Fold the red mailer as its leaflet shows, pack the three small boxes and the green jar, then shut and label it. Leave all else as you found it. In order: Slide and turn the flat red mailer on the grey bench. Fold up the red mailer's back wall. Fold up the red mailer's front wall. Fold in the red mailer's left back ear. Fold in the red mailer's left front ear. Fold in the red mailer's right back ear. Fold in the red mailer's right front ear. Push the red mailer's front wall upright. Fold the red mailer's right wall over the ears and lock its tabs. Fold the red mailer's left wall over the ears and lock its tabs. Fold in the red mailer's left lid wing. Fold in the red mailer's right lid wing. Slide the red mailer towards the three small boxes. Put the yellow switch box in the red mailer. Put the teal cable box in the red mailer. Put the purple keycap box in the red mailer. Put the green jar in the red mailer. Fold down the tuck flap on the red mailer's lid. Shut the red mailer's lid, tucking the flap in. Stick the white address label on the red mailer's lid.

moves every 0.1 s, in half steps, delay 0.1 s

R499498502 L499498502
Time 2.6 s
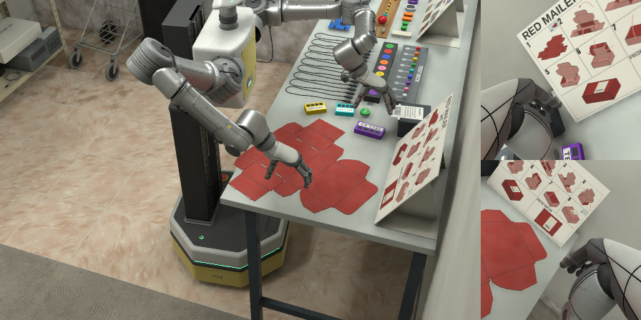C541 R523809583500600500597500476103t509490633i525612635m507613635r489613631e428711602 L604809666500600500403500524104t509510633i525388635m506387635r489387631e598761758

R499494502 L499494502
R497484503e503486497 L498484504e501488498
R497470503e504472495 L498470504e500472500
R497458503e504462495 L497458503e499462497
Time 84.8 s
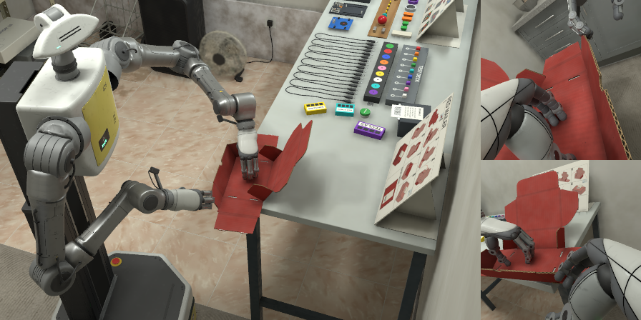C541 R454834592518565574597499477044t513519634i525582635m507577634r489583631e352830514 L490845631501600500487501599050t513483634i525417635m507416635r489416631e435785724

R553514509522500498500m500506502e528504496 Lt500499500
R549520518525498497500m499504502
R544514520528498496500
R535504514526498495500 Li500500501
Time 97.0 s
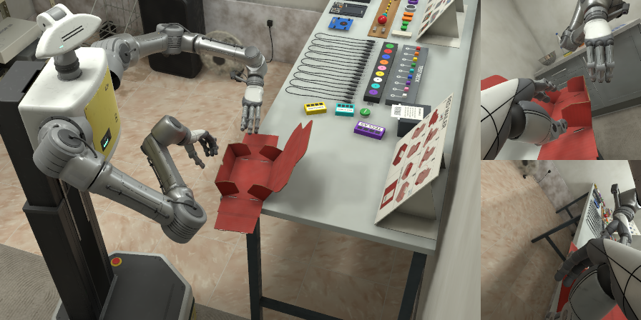C541 R456831633534593486539500592046t514520634i525582635m506582635r489583632e446798531 L493829673486591460499540592061t525418620i536345605m507336613r478351613e422773738

Lt501494496m500494492
Lr499497496
Lt499508501
Lt499508501m500498497
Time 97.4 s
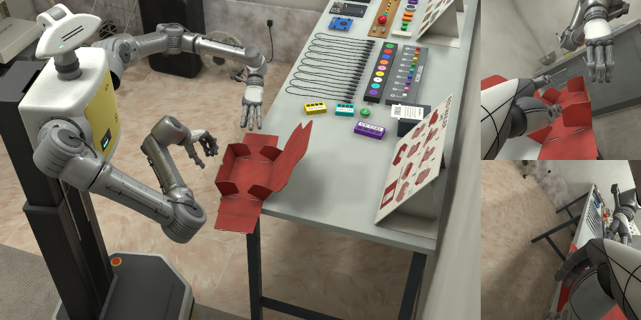C541 R456831633534593486539500592046t514520634i525582635m506582635r489583632e446798531 L493829673486591460499540592058t526412616i536344603m506333609r476341602e422773738

Lt498509501
Lt498511502
Lt499506500
Lt500502498
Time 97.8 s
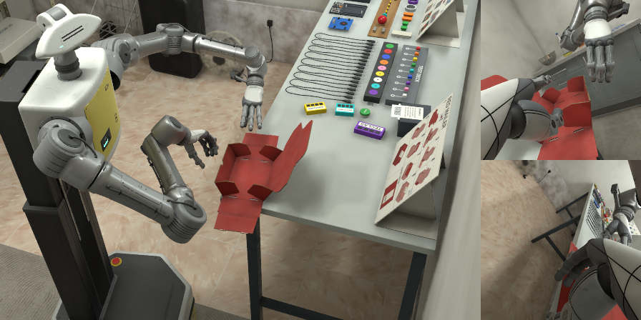C541 R456831633534593486539500592046t514520634i525582635m506582635r489583632e446798531 L493829673486591460499540592071t524425618i536344603m506333609r475340601e422773738

hold
Lt500499498
hold
Lt500500499
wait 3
Lt500499499
L497496497
hold
Lt500500499
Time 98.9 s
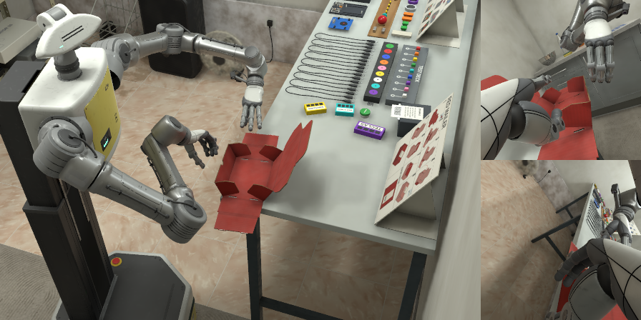C541 R456831633534593486539500592046t514520634i525582635m506582635r489583632e446798531 L492829673486591460499540592069t525423613i536344603m506333609r475340601e422773738

Lt500500499
Lt500500499
L502498494502502501500t500500501
L530504480498506506500t500501502
L559512466493510512500
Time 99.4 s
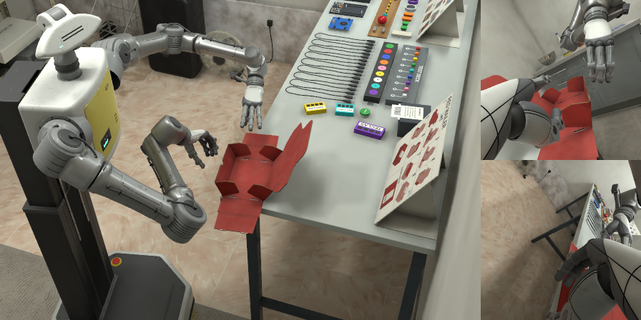C541 R455831633534593486539500592046t514520634i525582635m506582635r489583632e446798531 L494829672484591461500540592069t525423613i537344603m506333609r475340601e426775735

L562522465495510513500
R503504499 L547530474498506510500
R506530500e498502495 L528542485500504506500
R511554500 L511552494501502503500
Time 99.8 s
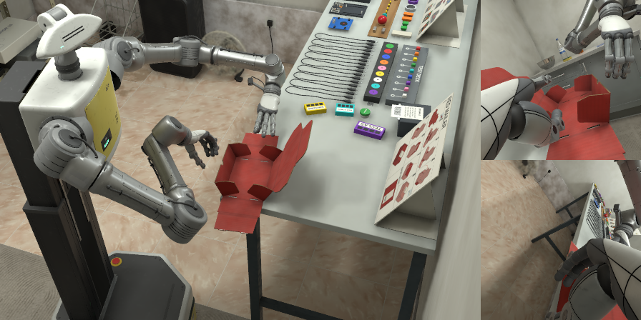C541 R456832633534593486539500592046t514520634i525582635m506582635r489583632e446798531 L506835666474587458501544590070t524424615i536344603m506333609r475340601e441782722

R514540497 L499542497
R515514495 L491524501
R513500495 L487516501
R513498495 L484514502t500499499
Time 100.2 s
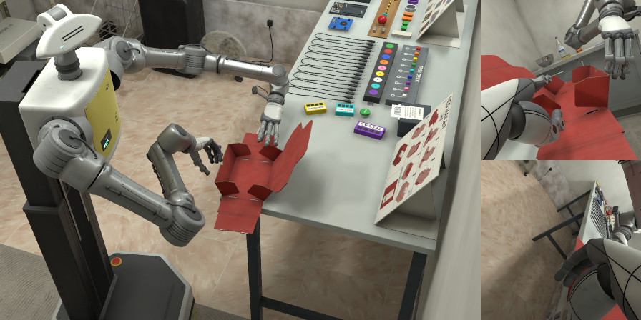C541 R460840632534593486539500592046t514520634i525582635m506582635r489583632e445799529 L506843666473587458501544590070t524424615i536344603m506333609r475340601e441785719

R510496496 L480510502
R510494496 L477504504e489496511
R510494496r500499499 L477502504t500500499
R510494496 L477504504t500500499
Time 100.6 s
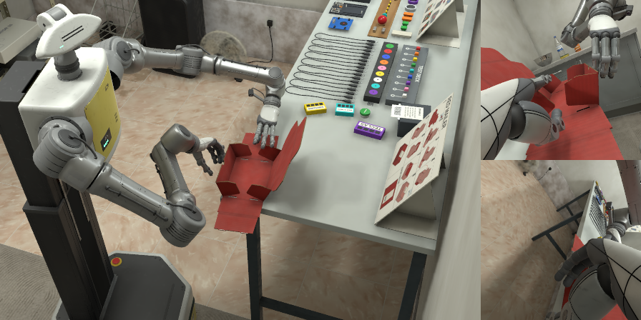C541 R463839632534593486539500592046t514520634i525582635m506582635r489583632e446798528 L501845667473587458502544590069t525423614i536344602m506333609r475339599e438785722

R509494495 L478506502t500500499
R510494496 L480506502499500497500t500500501
R510496496 L480508502500500496500
R510496496r499501501 L480510501500500494500t500501502
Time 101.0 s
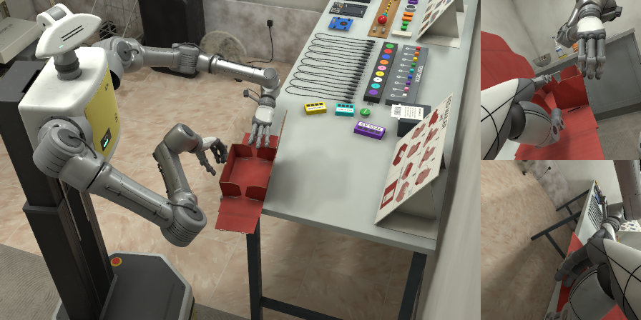C541 R466838631534593486539500592046t514520634i525582635m506582635r489582631e447797527 L497847668475587457502544590069t525423614i537343602m506333609r475339599e433786724

L491510501498500488500
Rr499502501 L503510497495500481500
L510514496495500476500
L510514496497500475500
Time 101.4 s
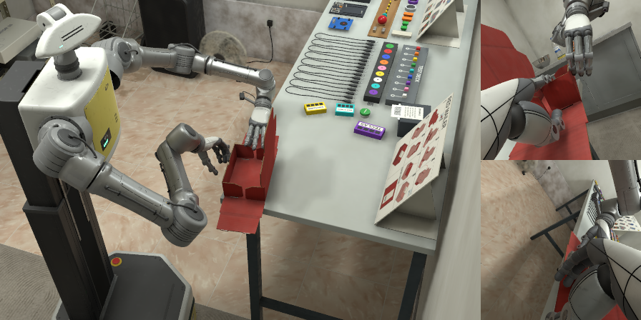C541 R466838631534593486539500592046t514520634i525582635m506582635r488583632e447796527 L497850668485588455507547588070t524424615i537343602m506333609r475339599e430788725

L509510495499500476500
Rr500499500 L508508490501500477500i501501502r499500500
R491498501 L509508489504500476500t500499499r500499499
R484498502 L508508490505500476500t500500498
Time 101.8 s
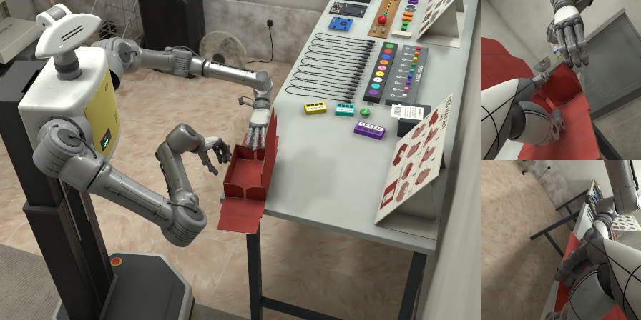C541 R466838631534593486539500592046t514520634i525582635m506582635r488583632e447797527 L501851666500588453515547587071t525423614i535339597m506333609r475339599e427791725

R487498501 L504508495504500484500t499506502i501504506r501499499
Lt497513505i501505507r501499498
R498500499 L499506497i503504506r500502502
Lt497513506
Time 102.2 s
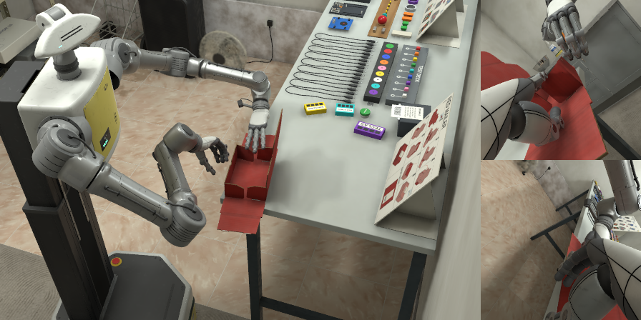C541 R464838631534593486539500592046t514520634i525582635m506582635r488583632e446797528 L502851665508588454518545588072t525424610i534339596m506333609r476338598e426791725

Lt497513506
hold
hold
R491502501500496500500 L497482501e502484512
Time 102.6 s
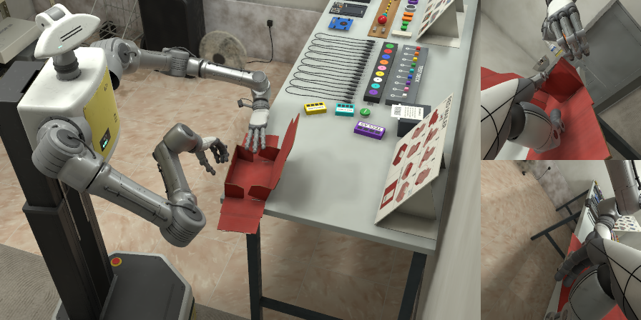C541 R464838631534593486539500592046t514520634i525582635m506582635r488583632e446797528 L502851665508588454518544588075t524427610i535339596m506333609r475339599e426791725

R485504500 L497456503
R489502500500498500500 L500454500502500501500t502490498m500499499
L498468499501500503500
L499480497501500507500
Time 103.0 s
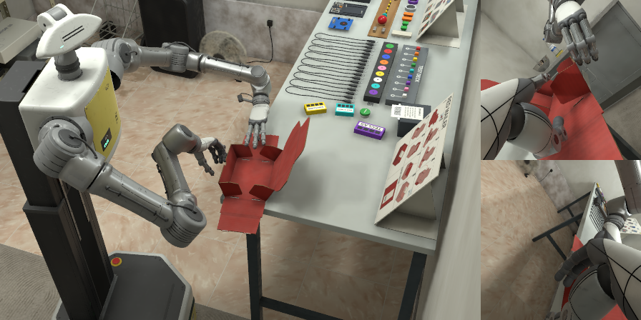C541 R463839632534593486537500593046t514520634i525582635m506582635r488583632e446798528 L502844666507589455518543588077t523431615i537342600m506333609r475340600e426786729

L499488497t501496500
hold
L498498499
L498496499
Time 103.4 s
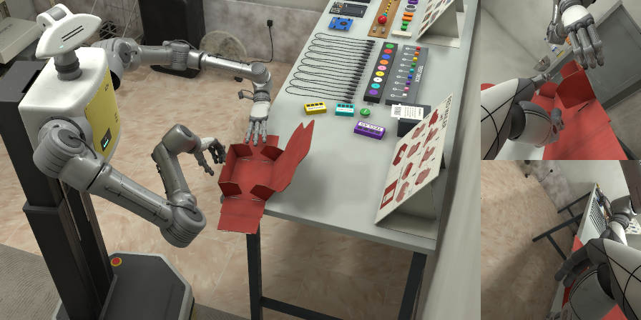C541 R463839631534593486537500593046t514520634i525582635m506582635r488583632e446798527 L502842666505589455517543589070t525423613i537342600m506332608r475340600e426786729

R496498498 L498494499500500504500
L500492500501500509500
R496498498 L502492501501500513500
L504490502501500518500
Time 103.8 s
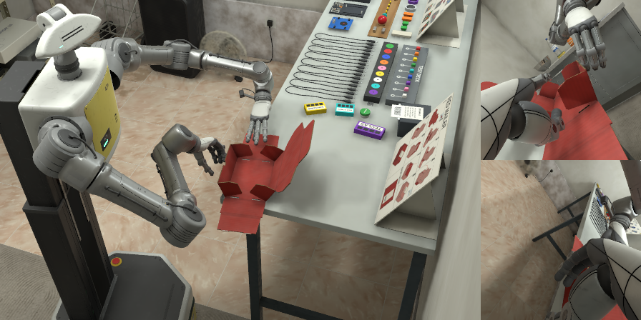C541 R462839631534593486537500593046t514520634i525582635m506582635r488583632e446798527 L503841666498590456513544589070t525423614i537342600m506332608r475340600e429785728

L504490500503498525500t500500499
L504492500504498528500
L504494502503498529500t500501501
L504496502501498529500
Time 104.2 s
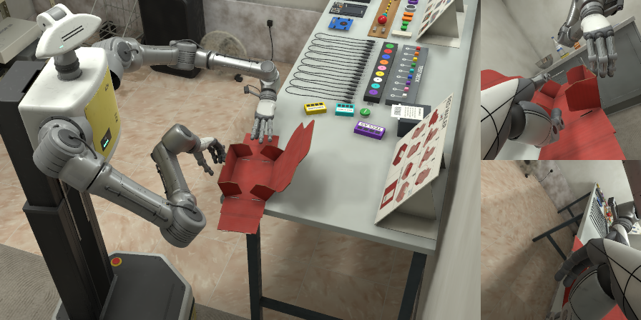C541 R462839631534593486537500593046t514520634i525582635m506582635r488583632e446798528 L503840667482588457504544590070t525423613i537342600m506332608r475340600e435784725

L502498501501500518500
hold
hold
hold
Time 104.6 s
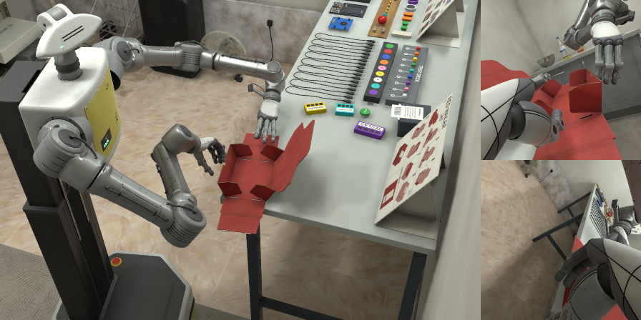C541 R462839631534593486537500593046t514520634i525582635m506582635r488583632e446798528 L503840667474587457500544590071t525424614i537342600m506332608r475340600e438784723

hold
R499498497
L499496497
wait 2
R494498498 L518504494t500499499
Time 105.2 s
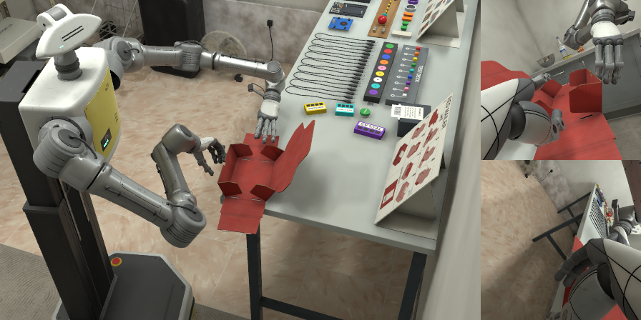C541 R462839631534593486537500593046t514520634i525582635m506582635r488583632e446798527 L504840667475587458500544590071t525424614i537342600m506332608r475340600e438783723

R494500500 L534512490501500503500
R498500499 L521514491
R503500497 L497514497t500500499
R503498499 L484514502t500500499
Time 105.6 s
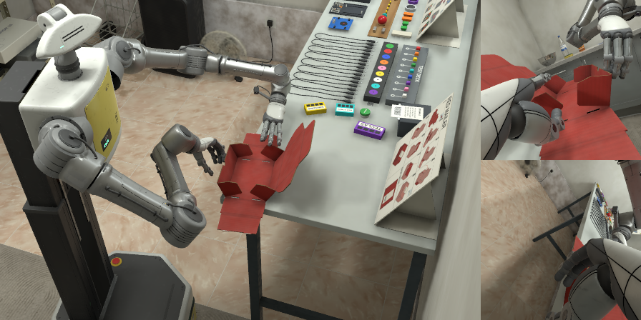C541 R463839631534593486537500593046t514520634i525582635m506582635r488583632e446798527 L508843666473587458500544590070t525423613i537342600m506332608r475340600e443785718

R503496499 L481512503t500501501
R506496496 L480508502
R510496496r501500499 L477504504
R510496496 L477502504e491496511
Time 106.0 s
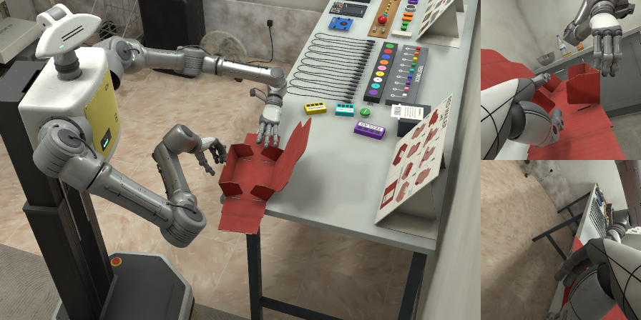C541 R464838631534593486537500593046t514520634i525582635m506582635r488582632e446797527 L504845667474587458500544590071t525424614i537342600m506332608r475339598e439786720

R508496497 L477504504
R508496497r500501500 L477506504501502498500
R508496497 L478506502
R509496495r499502500 L478508502500500496500
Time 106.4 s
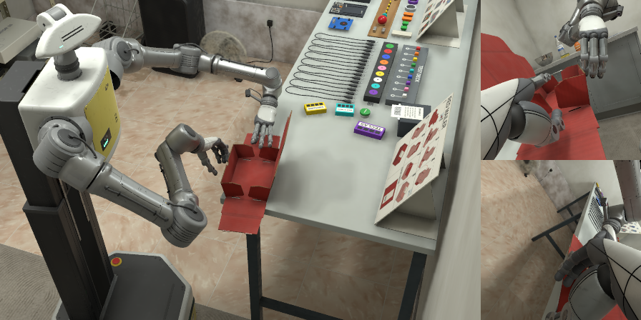C541 R466838631535593486537500593046t514520634i525582635m506582635r489582631e447796526 L499847668474587458501544590071t525424614i537342600m506332608r475339598e436786723

R508496497 L480510502499500493500
Rr499502501 L492512499498500488500
R501498498 L505512498497500481500
L510514496496500477500
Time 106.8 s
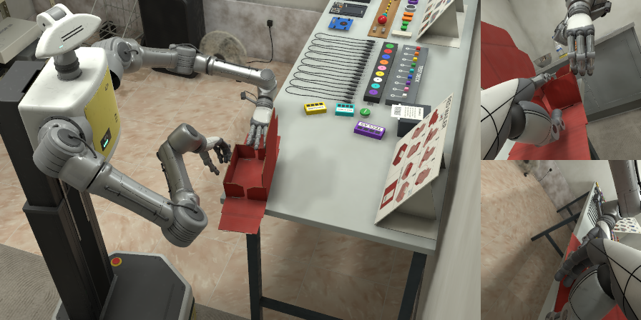C541 R468838630535593486537500593046t514520634i525582635m506582635r488584632e447796526 L499850668485588455506546589071t525424614i537342600m506332608r475339598e432788724

L510514496497500475500t500499499
L509510495500500478500
R496498498r500499500 L506508492503500482500t500499498i500502503r500501502
R491498501 L506508492505500483500t500501499r500501501
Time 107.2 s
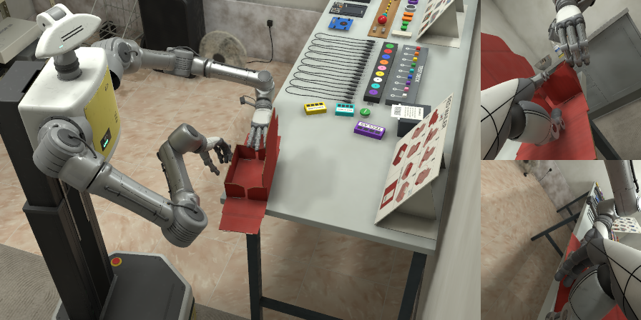C541 R468838630535593486537500593046t514520634i525582635m506582635r488584632e447796526 L502852667499589454513546588071t525422612i535338595m506332608r475338597e429790724

R486498503 L505508493507500483500t500501498r500500501
R488498502 Lt499504500
Lt499505501r500501501
L496506498503502497500t499506501
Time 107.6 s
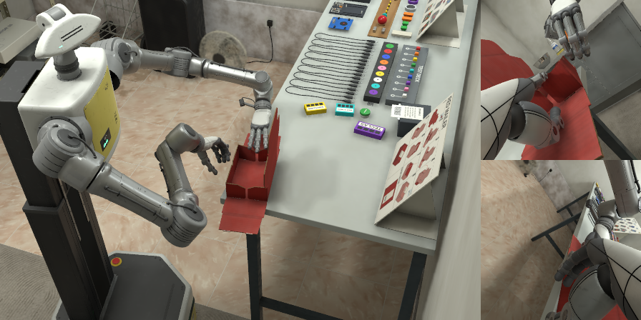C541 R466837631535593486537500593046t514520634i525582635m506582635r488583632e447796527 L503852666503589455514544588072t525423609i533338595m506332608r475337596e428791725

Lt499505501
Lt499504500
Lt500502499
R496492494t500498500i500502500m500502500r500501499
R486460475t499495500i500505500m500504500r500504499 L496508500
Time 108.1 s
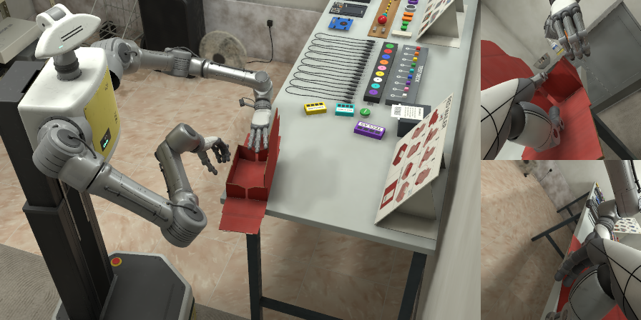C541 R466837631534593486537500593046t514520634i525582635m506582635r488583632e447796526 L503852666504589455515544588072t525424605i533338595m506332608r475338596e428791725

R477430456m500504500 L496508498
R481430447503502503500e513470453 L496508498
R492444445509502510500 L496510498
R504458443517502518500
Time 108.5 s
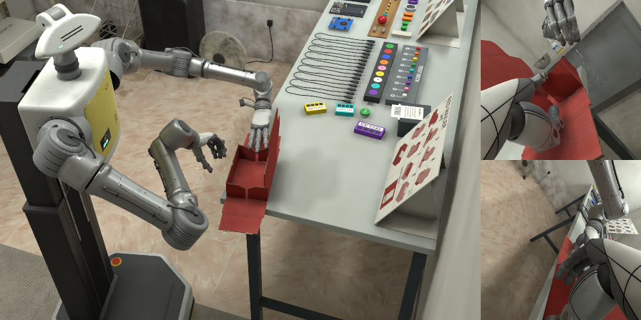C541 R462825622533594488538498593055t513515634i525586635m507586635r488587631e448791516 L503852666504589454515545588072t526423604i533338595m506332608r475338596e428791724

R513464443523502522500
R517468442526502526500
R520474441529504525500
R522482442527504518500
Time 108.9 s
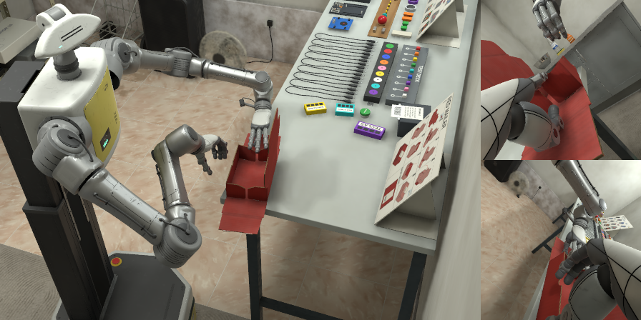C541 R465817608514599508541487590055t513515634i525587635m506587635r488587631e442788495 L503852666504589454515545588072t526423604i533338595m506332608r475337596e428791724

R524490441524504510500
R531502439519504501500
R538512438517506496500
R537518437514508493500
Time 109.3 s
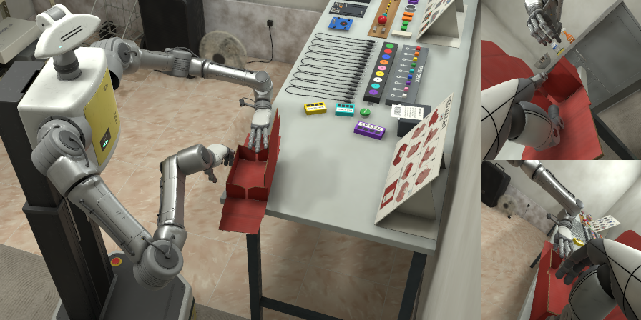C541 R471816598511597522544476587055t513515634i525587635m506587635r488587631e430787479 L503852666504589454515545588071t526423604i533338595m506332608r475337596e428791724

R527522435513508490500 L494510498
R511522437515508491500
R495522438515508491500 Lt500499505
R488520435515508491500 Lt500498504
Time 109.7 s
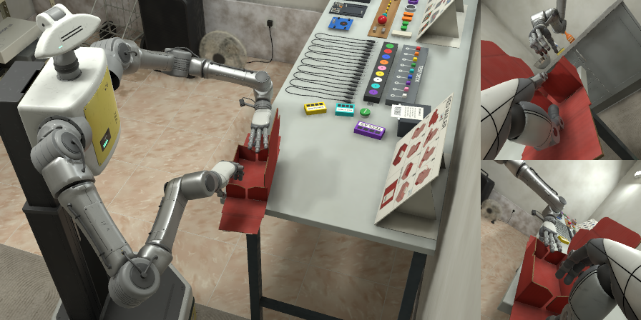C541 R476821582520592533547462580055t513515634i525587635m506587635r488587631e413790468 L503852666504589455515544588071t526423605i533338595m506332608r475337596e428791724

R484518433514508493500 Lt500498505
R481520430514506493500 Lt500499505
R482518432512506492500 Lt499501505
R490512457507504494500 Lt499503504
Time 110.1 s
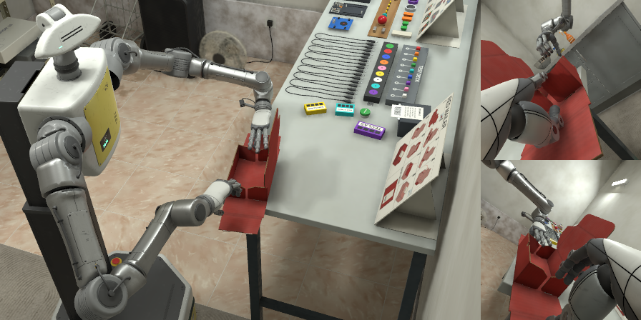C541 R473825569526588540548452574055t513515634i525587635m506587635r488587631e395789459 L503852666504589454515545588069t526420610i533338595m506332608r475337596e428791724

hold
R499500502
Lt499504503
Lt499506501
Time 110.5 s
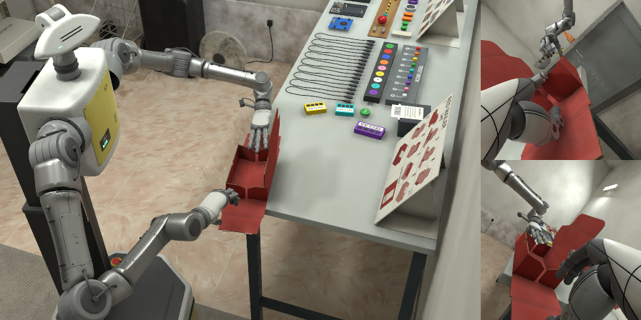C541 R472826566528587541548450572055t513515634i525587635m506587635r488587631e393789459 L503852666504589454515545588069t525420611i533338595m506332608r475337596e428791724

Lt498511504
Lt497514506
R501500503 Lt497513506
Lt497513505
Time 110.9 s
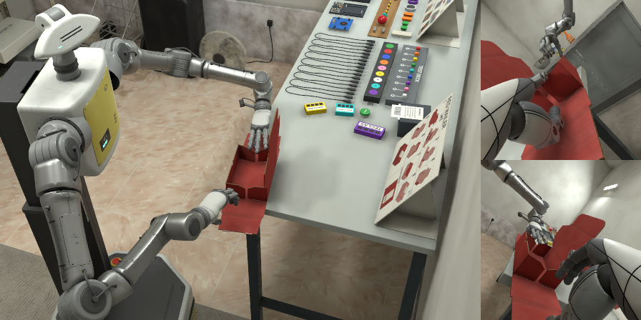C541 R472826566528587541548450572055t513515634i525587635m506587635r488587631e393789459 L503851665504589455515544588072t525424608i533339596m506332608r475338597e428791724

hold
hold
R495528474511504494500
R493556448521506487500
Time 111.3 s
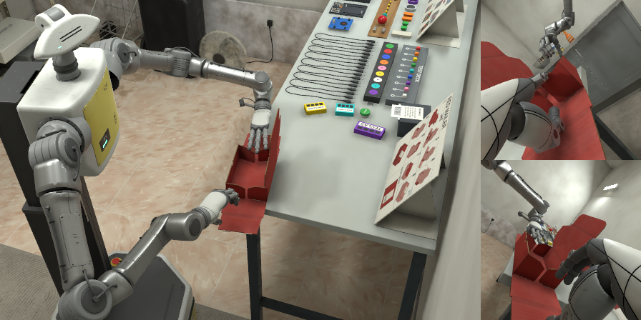C541 R472830562531583546548445568055t513515634i525587635m506587635r488587631e389790459 L503851665504589455515544589074t525425605i534339596m506332608r475338597e428791724

R491570442522504483500
R493570454519504484500
R496572468518504488500
R499572482515502489500
